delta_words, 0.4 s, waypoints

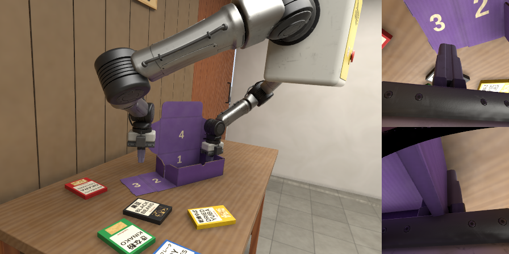R 125 395 1074, 0 100 0, 80 0 60, 9. L -160 313 853, 1 100 0, 100 -1 9, 0. Base. Camera 424, 2 21 98, 100 -8 0

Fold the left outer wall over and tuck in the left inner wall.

R right 2 down 5 tipaway 0 close 9 L left 34 down 8 near 25 ccw 18
